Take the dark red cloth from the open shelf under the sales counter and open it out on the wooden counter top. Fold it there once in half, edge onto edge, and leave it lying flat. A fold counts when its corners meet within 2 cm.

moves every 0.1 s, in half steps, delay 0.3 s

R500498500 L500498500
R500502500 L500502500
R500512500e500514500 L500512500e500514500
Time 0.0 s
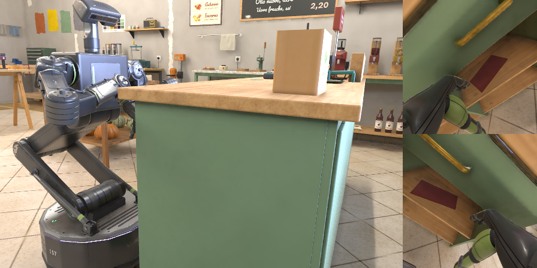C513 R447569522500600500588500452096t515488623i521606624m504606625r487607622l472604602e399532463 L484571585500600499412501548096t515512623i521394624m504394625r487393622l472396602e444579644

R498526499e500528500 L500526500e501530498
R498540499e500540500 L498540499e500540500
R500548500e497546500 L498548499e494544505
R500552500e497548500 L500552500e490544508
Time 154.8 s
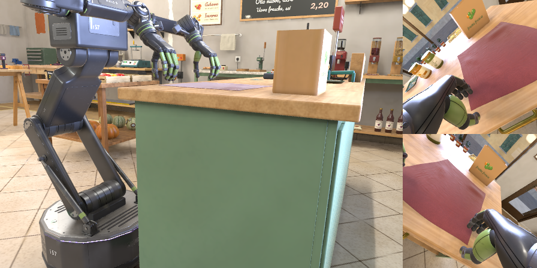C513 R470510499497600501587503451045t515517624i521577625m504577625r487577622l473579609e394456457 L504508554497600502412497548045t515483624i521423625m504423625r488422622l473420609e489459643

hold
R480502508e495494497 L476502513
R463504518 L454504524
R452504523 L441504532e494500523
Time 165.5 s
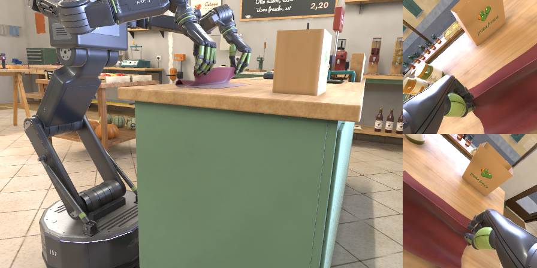C513 R500505483488599507587514453000t518548623i520563624m503551627r487553622l472554610e411467472 L534503538488599507413486547000t514461625i521450626m504449627r488453622l472451609e491456619

R508512496e508496506 L508512496
L501502498
hold
R496498502
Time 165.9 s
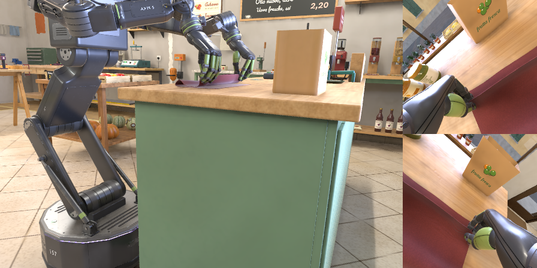C513 R504511481488599507587514453000t518548623i520563624m503551627r487553622l472554610e413469474 L538508536488599507413486547000t514461625i521450626m504449627r488453622l472451609e490459616

hold
hold
hold
R496496502 L497496500
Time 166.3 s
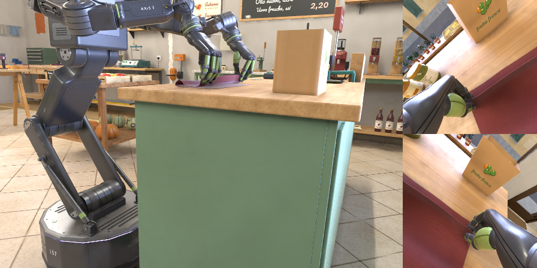C513 R504511481488599507587514453000t518548623i520563624m503551627r487553622l472554610e413468474 L538509536488599507413486547000t514461625i521450626m504449627r488453622l472451609e490459615

hold
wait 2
R504498498 L501498498
R508500496 L505500496
L505498496
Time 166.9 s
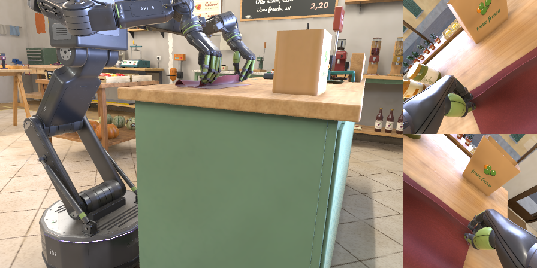C513 R504511481488599507587514453000t518548623i520563624m503551627r487553622l472554610e413468474 L538508536488599507413487547000t514461625i521450626m504449627r488453622l472451609e490459615

hold
hold
L496498502
hold
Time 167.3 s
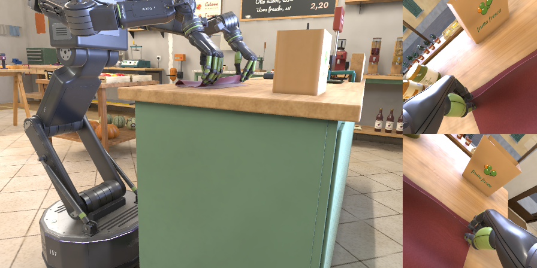C513 R505511480488599507587514453000t518548623i520563624m503551627r487553622l472554610e414468475 L539509535488599507413486547000t514461625i521450626m504448627r488453622l472451609e490459614

hold
R501498498t499509496 L501498498t502483493l500499500
R504496498t498501499i500499500m501499498r500504500l500504500 L504496498t502491496i500503499m500500498r499494500l499494501
R506496499t497488501i500502501m500509499r500511500l500508500 L504496498t501504498i501490501m500491498r500487500l499485501
R504500498498500499500t497479501i501504501m500513499r501510500l500511500 L504500498t501512499i500483501m500487499r500483501l499483501
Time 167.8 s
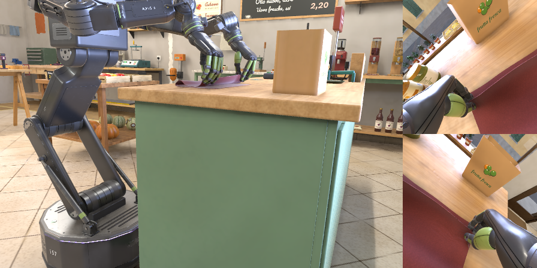C513 R505511480488599507587514453000t518548623i520563624m503551627r487553622l472554610e414468474 L539509535488599507413487547000t514461625i521450626m504448627r488453622l472451609e490459614

R505502496496500492500t497477502m500513499r501508499 L505502496495500494500t501513499i500482499m500487499r501489500l500488500
R509502494493500485500t499486501m500510500r500507500l501508500 L506502495490500486500m500491500r500491499l501494499
R510502492489502480500t500495500i500501500 L511500495489500478500t500504500i500495498r500495499l501495499
R513500492487502476500 L515500493488500475500i500499500l501496499
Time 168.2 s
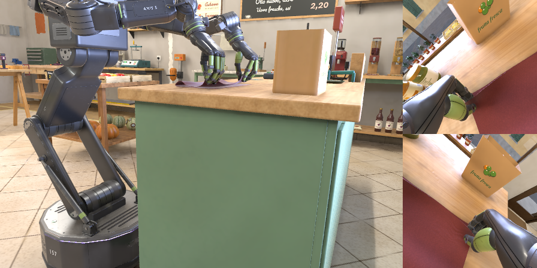C513 R506511479488599506587513452007t516539624i521565625m504558626r487561622l472561610e415468475 L540509534488599507413486547006t515464624i521444627m504441625r487442622l471439610e490459612

R514498490486500475500r500501500 L516498494487500476500
R515498489487500476500 L516498491487500476500
R515498486489500480500 L517496493489500480500
R514496488491500484500 L517496493493502485500
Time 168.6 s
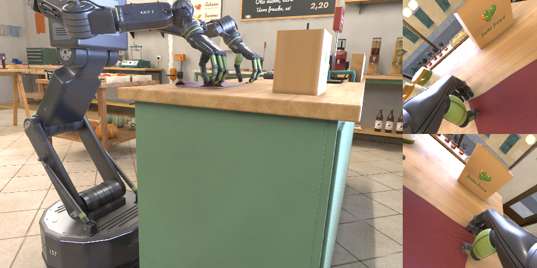C513 R510512478502600499588498452026t515526624i521567625m504568626r487568622l473569610e412470474 L544509533502600499412502547026t515474624i521432625m504433625r487433621l472431609e490462616

R512494489495500487500 L515494496494500488500
R509490491495500489500 L510490497492500490500
R497470498 L500470503496500495500e505486503
R483448507500500503500 L486448510502500504500e508468510
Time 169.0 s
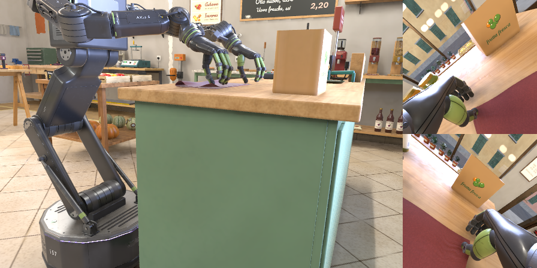C513 R514512475516598491586482453026t515526624i521567625m504568626r488568622l473569610e410473473 L548509531516598492414518547026t515474624i521432625m504433625r487433621l472430609e490464618

R455442520506500509500 L460440526506500509500
R431450530507500515500e478476472 L438448540506500512500
R419456536507500515500e472480471 L426456546507500515500
R415460534505500513500e468486473 L423458551507500515500
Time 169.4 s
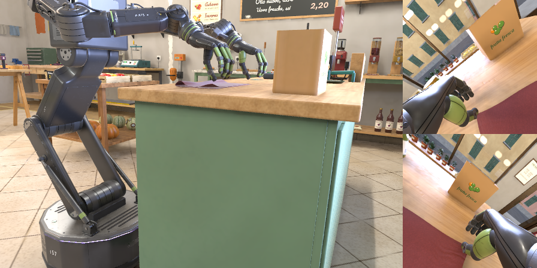C513 R514506474519598489586478453026t515526624i521567625m504568626r488568622l473569610e409472471 L549504531519598490414522546026t515474624i521432625m504433625r487433621l472430609e490461620

R416464529506500512500e467488474 L423462554506500512500
R417464525506500509500 L426462558506500509500
R416464522504500508500 L426464561504500508500
R421466518503500507500 L433464558
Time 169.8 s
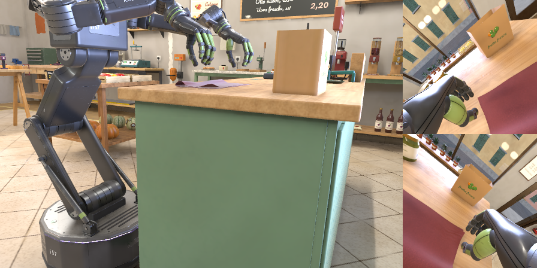C513 R498497481511599494587488452026t515526624i521567625m504568626r488568622l473569610e403468465 L534494541510599494413512547026t515474624i521432625m504433625r487433621l472430609e491456631

R449478511 L458476536502502504500
R481492503500500503500 L484490513
hold
hold
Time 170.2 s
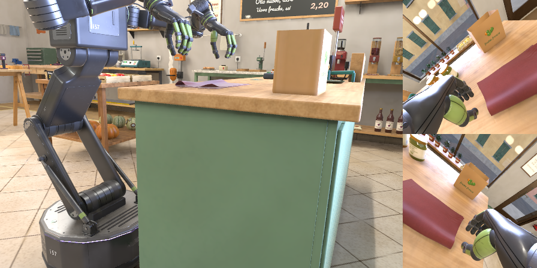C513 R481489486506600497587493452026t515526624i521567625m504568626r488568622l473569610e395466460 L519487553506600497412507547026t515474624i521432625m504433625r487433621l472430609e489453643

hold
hold
R496496502 L496496502
R496496502 L496496502
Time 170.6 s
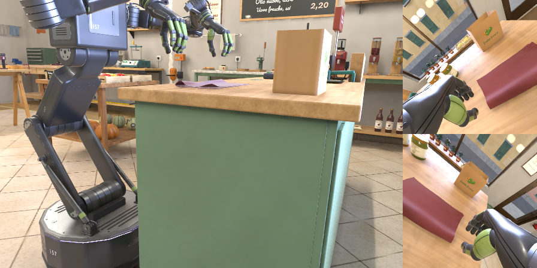C513 R479489486505600497587495452026t515526624i521567625m504568626r488568622l473569610e394466459 L517486554505600498413505548026t515474624i521432625m504433625r487433621l472430609e489453644

R497496500
hold
hold
hold
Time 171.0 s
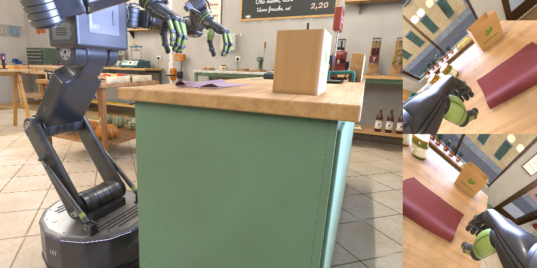C513 R479488486505600497587495452026t515526624i521567625m504568626r488568622l473569610e394465459 L517486555505600497413505548026t515474624i521432625m504433625r487433621l472430609e489453644

R529522493502500504500 L515522479502500504500
R560546488504500508500 L533546460504498508500
R576560485506500509500 L543560449506498509500e509518438
R576558485506500509500 L544558450504500508500e506516439
R565554487505500506500 L537554458503500507500e503518443
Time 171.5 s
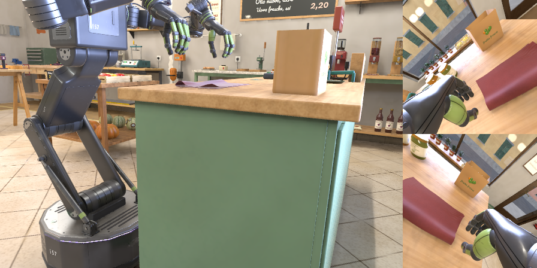C513 R483491485503600498587497452026t515526624i521567625m504568626r488568622l473569610e395466460 L519489552503600498412503548026t515474624i521433625m504433625r487433621l472430609e490453642

R551550489502500504500 L528550466504500505500e499522448
R535546492 L520544478e498518464
R519540494500500500500 L514540488
R508532496 L508532496
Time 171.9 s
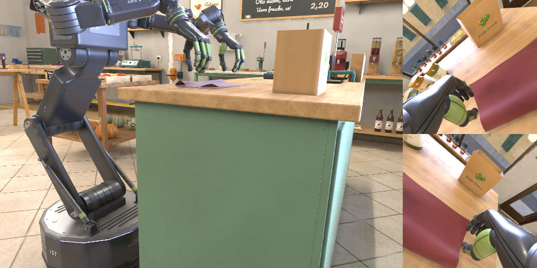C513 R497502482497600502587504452026t515526624i521567625m504568626r488568622l473569610e405468467 L528500543497600502412496548026t515474624i521432625m504433625r487433621l472430609e491457630

R503524500 L501524498
R500512500
hold
hold
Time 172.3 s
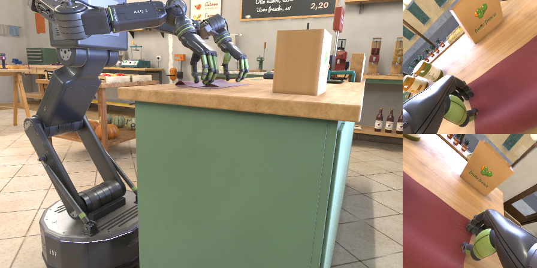C513 R502512480495600502588505452026t515526624i521567625m504568626r488568622l473569610e409471471 L532510539496600503412495548026t515474624i521433625m504433625r487433621l472430609e491461625

L499500502
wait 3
R498500499
Rm501500499
hold
Ri500500501
Rm500500501 L497498500
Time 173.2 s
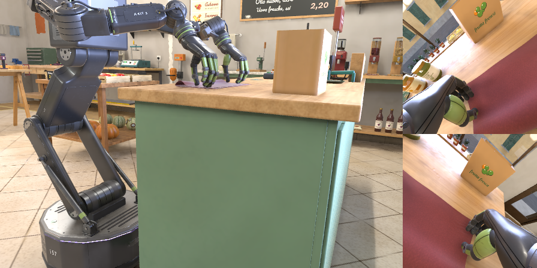C513 R502513480496600502588505452026t515526624i521567625m504567625r488568622l473569610e408472471 L532511539496600503412495548026t515474624i521433625m504433625r487433621l472430609e490462625

R499500502
R500500500 L500500500
R501500498 L501500498
R504500498i499502500m499501500 L504500498i501500501
R507500497 L505500496
R508500496 L508500496
R506500495i500503500 L506500495i500497501
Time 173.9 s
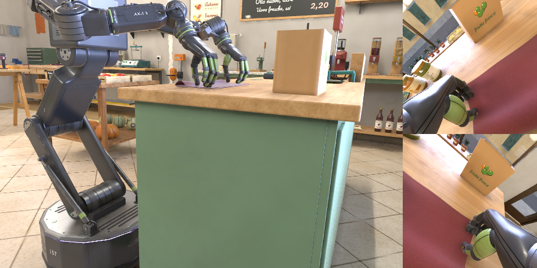C513 R502513480496600502588505452025t515526624i521566626m505567625r488568622l473569610e409472471 L532511539496600503412495548025t515474624i521433625m504433625r487433621l472430609e490462624

R505500496 L505500496
R504500498i501504500 L502500497i500496501
L501500498i500495500
Ri501503501
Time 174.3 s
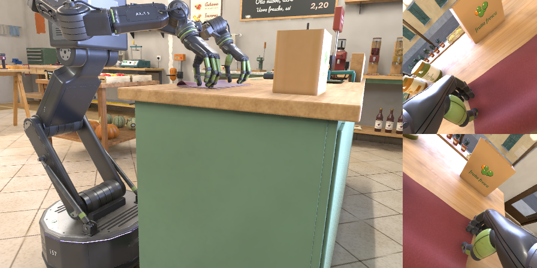C513 R504513479496600502587505452025t515526624i520566625m504567625r488568622l473569610e410472472 L533511538496600503412495548024t515474624i522436625m504433625r487433621l472430609e490462623

Li500495500
Rm501502501
L497498500
R499496502 L497492500
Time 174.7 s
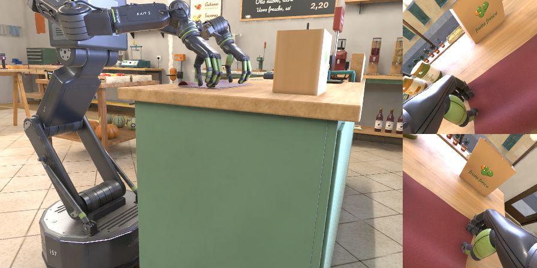C513 R505514479496600502587505452026t515526624i521567625m504567625r488568622l473569610e410471473 L534511538496600503412495548025t515474624i521433625m504433625r487433621l472430609e490462622

R500494500 L499484502
R508494496 L499478502i500499501
R514494490 L496474502i500502500
R517494490 L493472503
R514498490i500499500m499499500 L492472501i500503499
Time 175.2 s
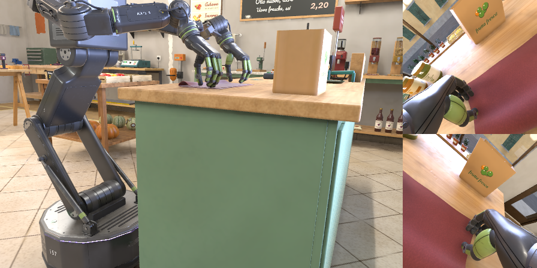C513 R505513479495600502587505452027t515526624i521568626m505568626r488568622l473569610e411471473 L534509538496600503412495548027t515474624i521430625m504433625r487433621l472430609e490461622

R506504495 L490476503
R502508497 L489480505
Ri500499499 L489482505
R497500500m500501500 L489484505
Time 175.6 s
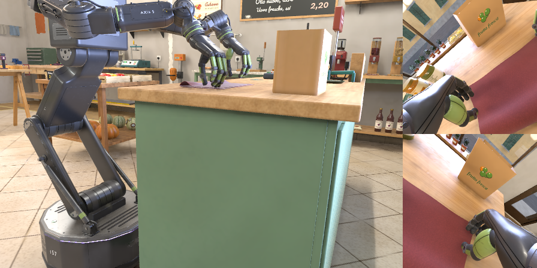C513 R508513476495600502587505452028t515526624i521569626m504568626r488568622l473569610e413470475 L533504538496600503412495548026t515474624i521432625m504433625r487433621l472430609e491459623

R496488499 L489486505
R496478499e503484495 L491486506
R497480500i500500501 L493490503
hold
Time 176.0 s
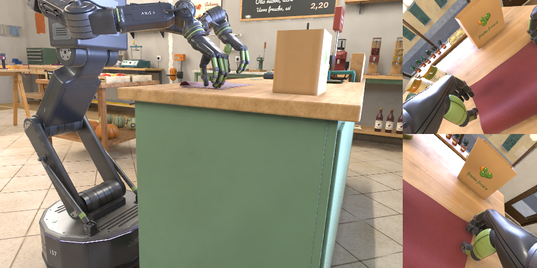C513 R509513476496600502588505452025t515526624i521567625m504566625r488568622l473569610e414470475 L532501539496600503412495548026t515474624i521433625m504433625r487433621l472430609e491458625

hold
hold
hold
hold
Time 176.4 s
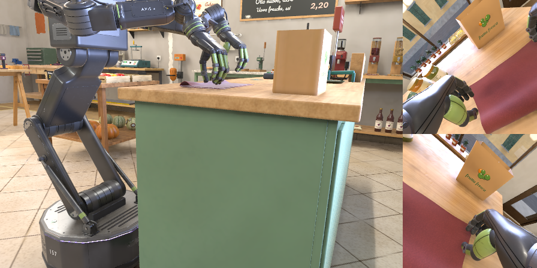C513 R509511476496600502587505452026t515526624i521567626m504567625r488568622l473569610e414468474 L530499540496600503412495548026t515474624i521433625m504433625r487433621l472430609e491457625

hold
L498500499
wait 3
R478472511500500497500 L497490500498500499500
R458446522498500496500 L495482504498500496500
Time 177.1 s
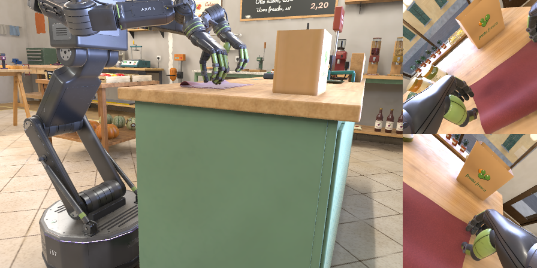C513 R509511476496600502587505452026t515526624i521567626m504567625r488568622l473569610e414468474 L530500540496600503412495548026t515474624i521433625m504433625r487433621l472430609e491457625

R443436526496500495500 L488474511496500495500e501488516
R436438526496500495500 L478470521496500495500e500488532
R424444525497500493500 L465464539497500493500e498486548
R414450523497500493500 L453458553497500493500
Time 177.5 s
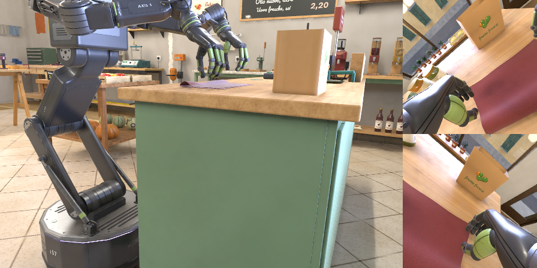C513 R505506478497600501588503452026t515526624i521567626m504567625r488568622l473569610e411468471 L530498540497600502412496548026t515474624i521433625m504433625r487433621l472430609e491457626

R407454521496500495500 L447454558496500492500
R414458518496500495500 L448458554496500495500
R446474511 L466474535498500496500
L488490514
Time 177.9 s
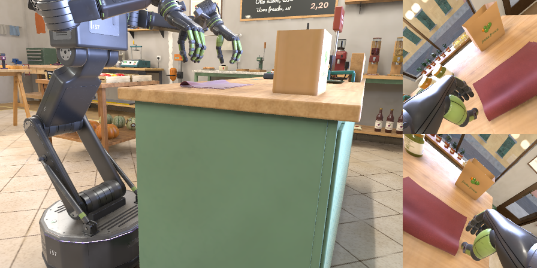C513 R490494483503600499588497452026t515526624i521567626m504567625r488568622l473569610e401466463 L524491547502600499412502548026t515474624i521433625m504433625r487433621l472430609e491454636

R497500500
hold
hold
hold
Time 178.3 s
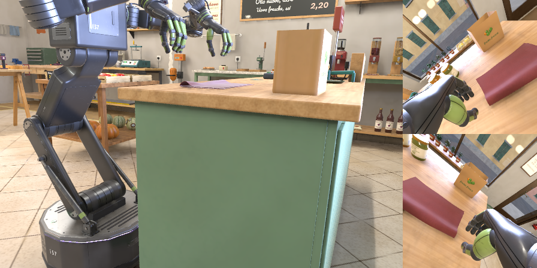C513 R479488486505600497587494452026t515526624i521567626m504567625r488568622l473569610e394466459 L517486555506600497412507548026t515474624i521433625m504433625r487433621l472430609e489452644

R496494502
R496494502 L497496500
L497496500
hold
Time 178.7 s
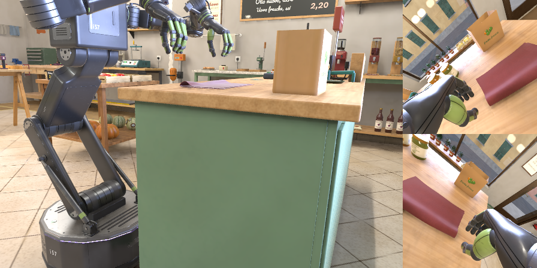C513 R479489486505600497587495452026t515526624i521567626m504567625r488568622l473569610e394466459 L517486555505600497412506548026t515474624i521433625m504433625r487433621l472430609e489452644

hold
hold
hold
hold
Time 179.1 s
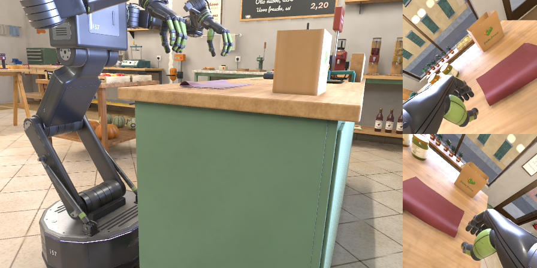C513 R479488486505600497587495452026t515526624i521567626m504567625r488568622l473569610e394466459 L517486555505600497412506548026t515474624i521433625m504433625r487433621l472430609e489452644

hold
hold
hold
hold
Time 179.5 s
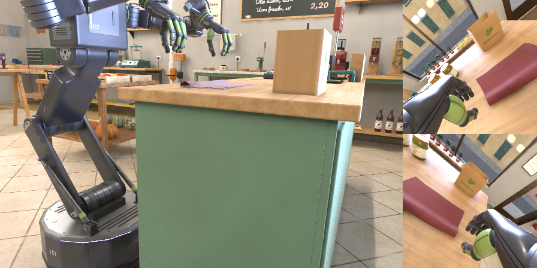C513 R479488486505600497587495452026t515526624i521567626m504567625r488568622l473569610e394466459 L517486555505600497412506548026t515474624i521433625m504433625r487433621l472430609e489452644

hold
hold
hold
hold
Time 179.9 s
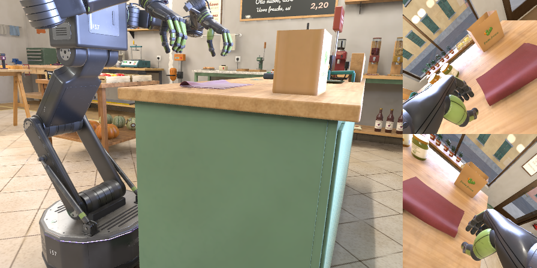C513 R479488486505600497587495452026t515526624i521567626m504567625r488568622l473569610e394466459 L517486555505600497412506548026t515474624i521433625m504433625r487433621l472430609e489452644

done
